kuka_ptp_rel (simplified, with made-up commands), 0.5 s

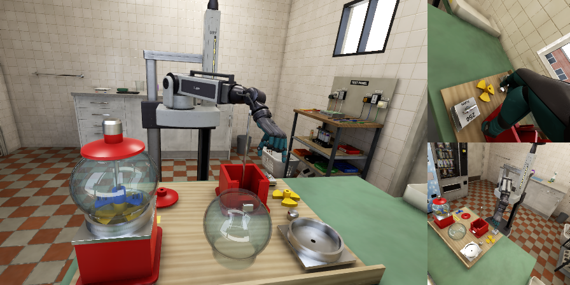R joints -33 88 21 -15 -47 6, 594 316 131, 17 -12 -98, 87 49 9, 56, tips 15 -4 122, 16 98 120, 6 37 87, -9 31 78, -18 32 70. Torso joints 654. Base. Camera 1234 -17 401, -93 17 -32, 16 98 6

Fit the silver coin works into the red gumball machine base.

PTP_REL {A1 -0.70, A2 -3.08, A3 -0.6, A4 -5.36, A5 -2.18, A6 24.27}
GRIP(56.2)
